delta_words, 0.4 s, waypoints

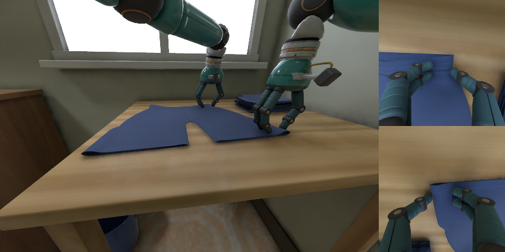R 217 121 296, -3 100 1, -98 -2 -19, 37, tips 0 -27 145, 12 27 146, -12 27 146. L 80 119 542, -5 98 20, 98 1 18, 33, tips 0 25 145, 12 -25 146, -12 -26 146. Base. Head 13 23. Camera 909, 0 38 92, 100 0 0

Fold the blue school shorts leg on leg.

R left 4 down 3 tipleft 1 close 36t500533486i500473491m500473491 L left 3 down 6 away 1 tipaway 0 close 33t500473491i500524494m500524494 B500500500
